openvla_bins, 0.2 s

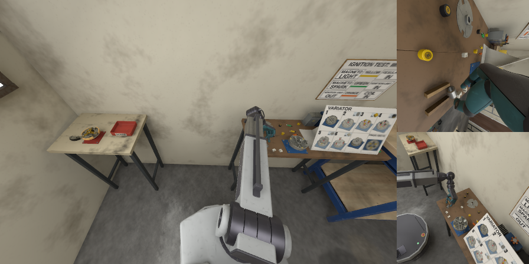R 463 61 896, 14 99 8, 90 -16 41, 13, tips 15 25 122, 15 69 123, 6 36 87, -8 32 78, -18 32 70. Base. Camera 760, 0 -66 -75

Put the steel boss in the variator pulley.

127 139 136 125 129 134 35 128 128 128 128 128 128 128 128 128 128 128 128 128 128 128 128 128 128
